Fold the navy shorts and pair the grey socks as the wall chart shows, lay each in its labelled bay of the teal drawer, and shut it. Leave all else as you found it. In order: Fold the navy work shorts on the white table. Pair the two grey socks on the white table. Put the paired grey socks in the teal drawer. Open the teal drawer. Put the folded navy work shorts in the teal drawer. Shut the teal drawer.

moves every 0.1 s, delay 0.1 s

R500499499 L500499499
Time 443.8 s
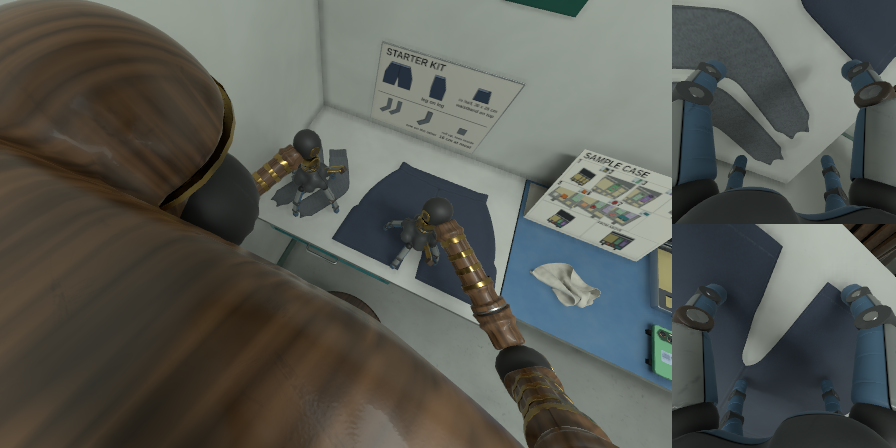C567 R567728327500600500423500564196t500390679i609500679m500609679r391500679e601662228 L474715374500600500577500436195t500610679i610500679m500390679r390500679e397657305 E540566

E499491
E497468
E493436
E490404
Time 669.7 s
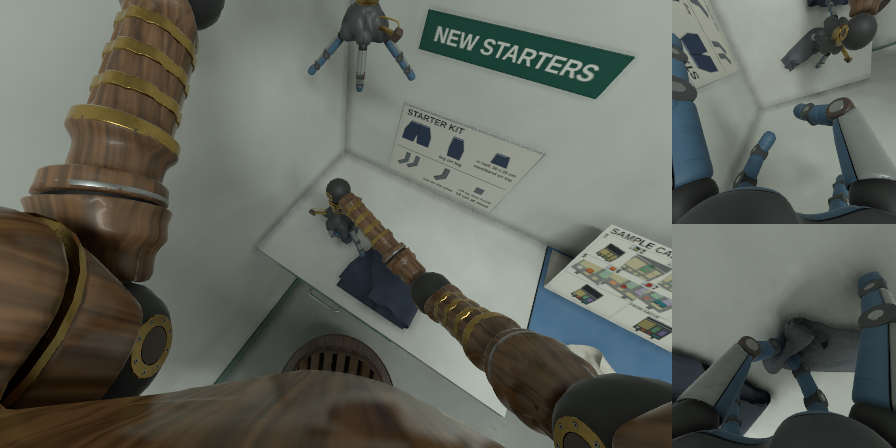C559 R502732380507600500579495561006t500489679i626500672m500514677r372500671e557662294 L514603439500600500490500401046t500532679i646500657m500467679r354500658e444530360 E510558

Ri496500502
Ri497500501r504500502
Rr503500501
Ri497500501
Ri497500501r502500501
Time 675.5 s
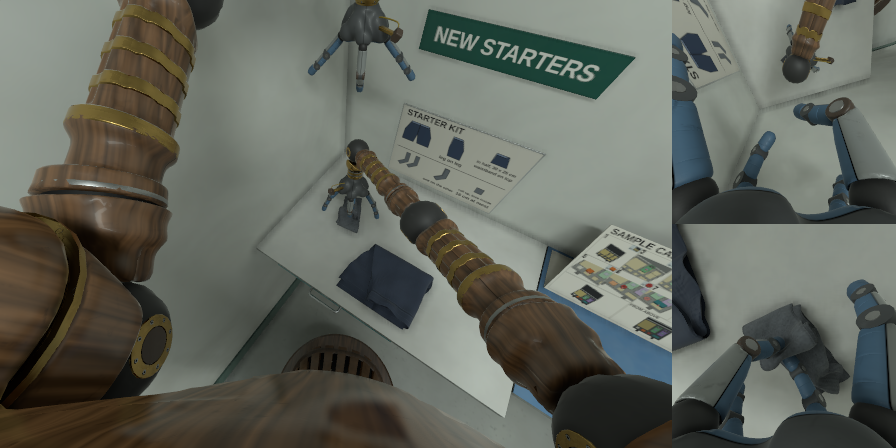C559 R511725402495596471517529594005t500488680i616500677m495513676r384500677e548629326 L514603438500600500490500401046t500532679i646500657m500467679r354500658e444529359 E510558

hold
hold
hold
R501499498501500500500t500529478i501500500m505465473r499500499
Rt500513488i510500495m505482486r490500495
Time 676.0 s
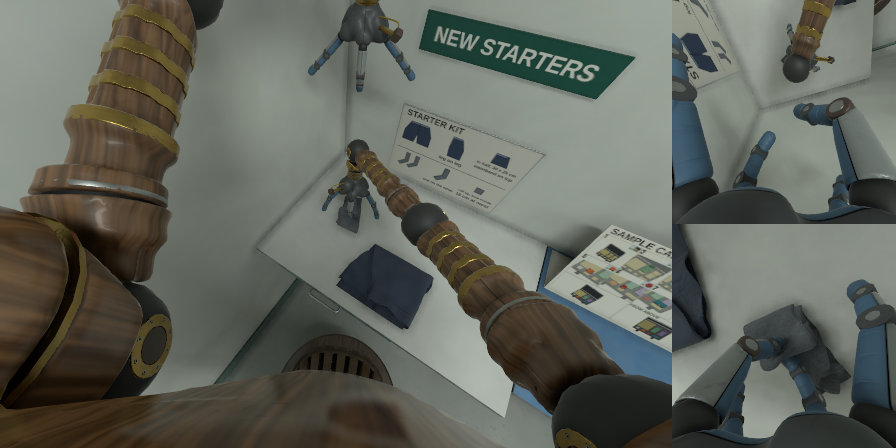C559 R511725402495596471517529594005t500488680i616500677m495513676r384500677e549630326 L514603438500600500490500401046t500532679i646500657m500467679r354500658e444529359 E510558

R501499498502500500500t500485498i520500488m505512499r477500486
R501499499502500499500t500469502i521500487m504529503r478500486
R501499499503500499500t500473501i519500487m503533505r484500489
R501499500503500500500t500483500i511500491m501523504r489500491
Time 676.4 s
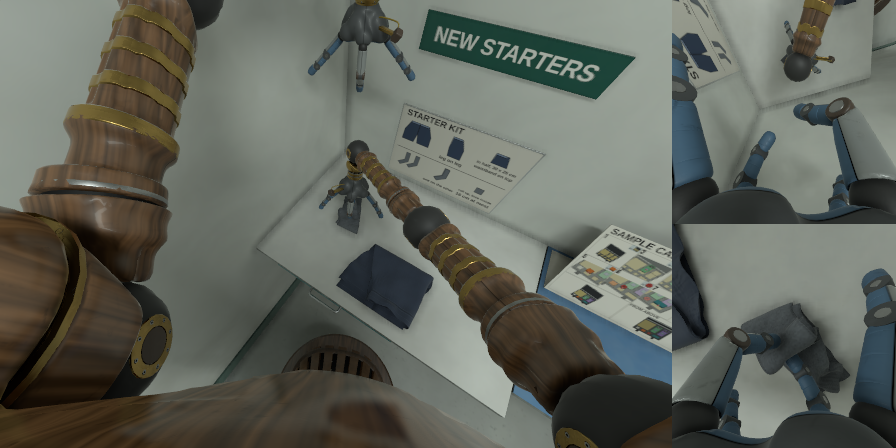C559 R511725402495596474517527595030t500473679i633500667m499522675r365500666e550631325 L514603438500600500490500401046t500532679i646500657m500467679r354500658e444529359 E510558

R502500500503500500500t500496499i507500494m500508501
R501500500504500499500i503500497
R500500500504500499500t500501500m500499500
R501500500503500500500
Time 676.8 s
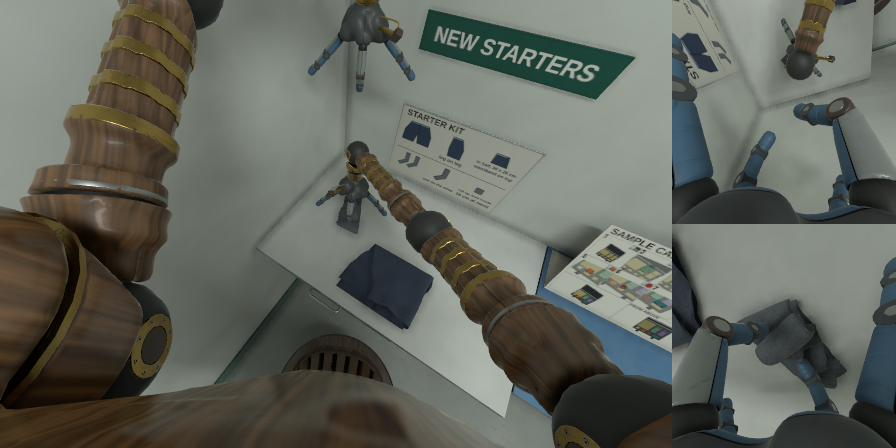C559 R512725403496597478517523596068t500457679i645500658m500544679r355500658e553635322 L514603438500600500490500401046t500532679i646500657m500467679r354500658e444529359 E510558

R501500500503500500500m500499500
R501500500503500499500
R501500501504500499500
R501500501504500500500
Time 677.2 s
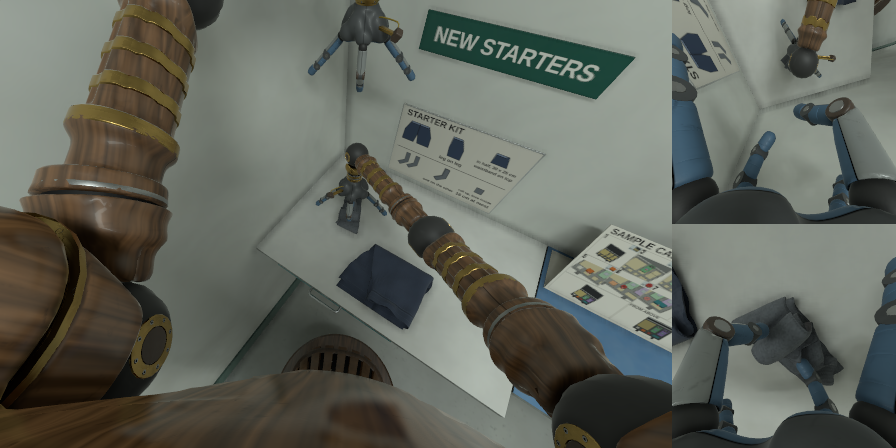C559 R512726404497599483518517597066t500457679i646500657m500543679r354500657e554637321 L514603438500600500490500401046t500532679i646500657m500467679r354500658e444529359 E510558

R501500500503500500500
R500500500503500499500
R500500500503501499500
R501500500503500500500
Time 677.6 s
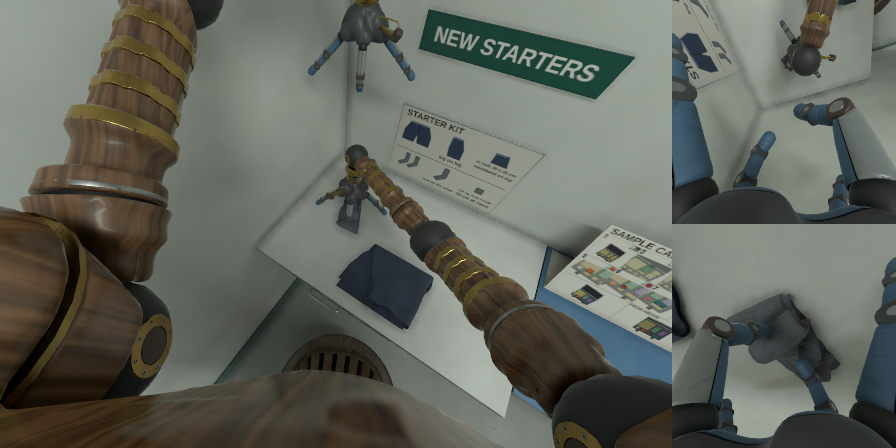C559 R512726406498599488518512598066t500457679i646500657m500542679r354500657e556639319 L514603438500600500490500401046t500532679i646500657m500467679r354500658e444529359 E510558

R501500500502500500500
hold
R501499499501500500500
R501499499
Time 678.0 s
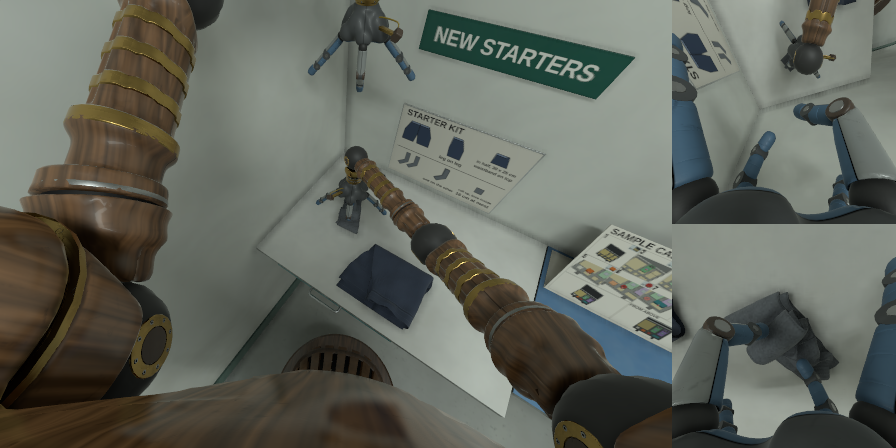C559 R512727406498600491518509598066t500457679i646500657m500542679r354500657e556641318 L514603438500600500490500401046t500532679i646500657m500467679r354500658e444529359 E510558

hold
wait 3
R500499499
hold
R500499499
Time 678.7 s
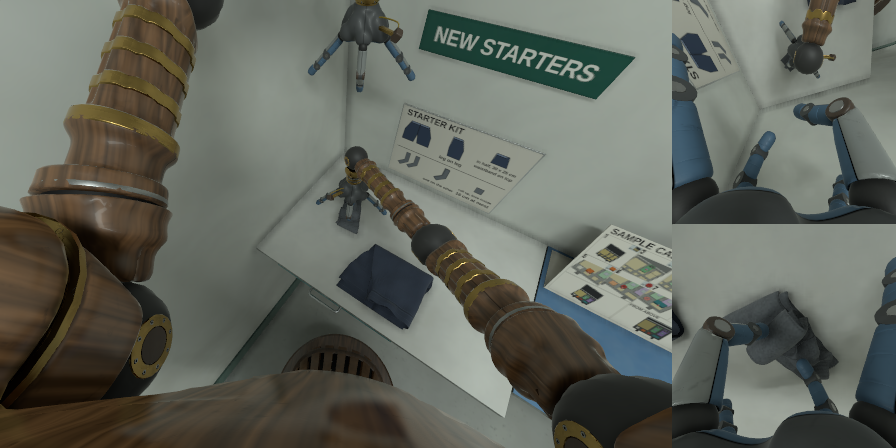C559 R512727406498600492518509598066t500457679i646500657m500542679r354500657e557641318 L514603438500600500490500401046t500532679i646500657m500467679r354500658e444529359 E510558

hold
hold
hold
R501496499t500505500m500495500
R501492498
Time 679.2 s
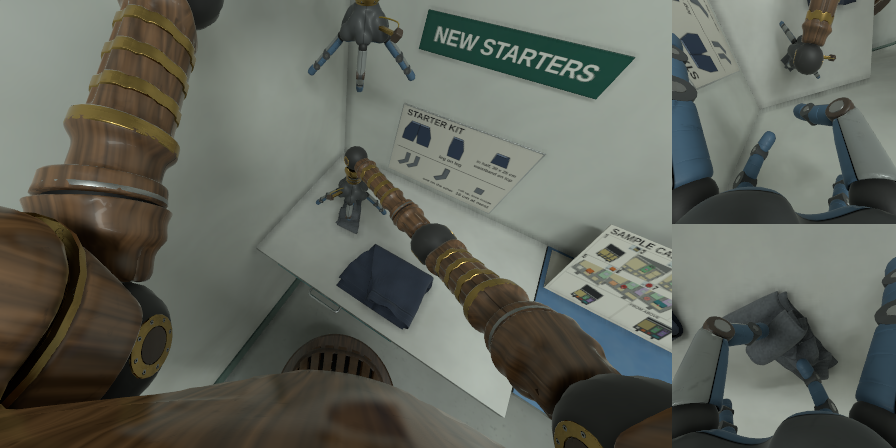C559 R512727407498600492518509598065t500458679i646500657m500542679r354500657e556641318 L514603438500600500490500401046t500532679i646500657m500467679r354500658e444529359 E510558

R500488498t500505500m500495500
R500486498501501499500t500503499i499500501m500495498r501500501
R500486497t500509497i495500504m500487495r504500504
R500488495501501500500t500512495i492500506m500482493r508500506e506500501
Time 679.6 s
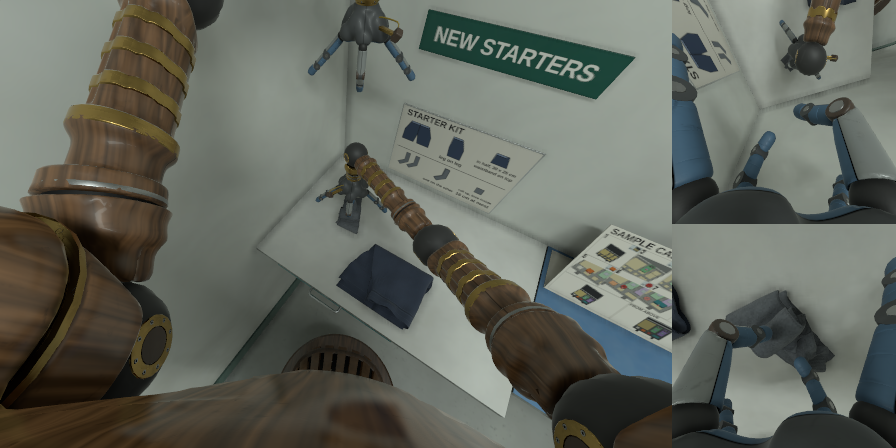C559 R512722406499600493519507598052t500464678i645500658m500535678r355500658e558641317 L514603438500600500490500401046t500532679i646500657m500467679r354500658e444529359 E510558

R500491492502503500500i492500506m500487495r508500506e507504497
R499493489502504499500t500493503i505500497m500509504r496500497e505507492
R498495485502504499500m500514506r493500495e504510490
R497497482502504499500r494500495e505512487
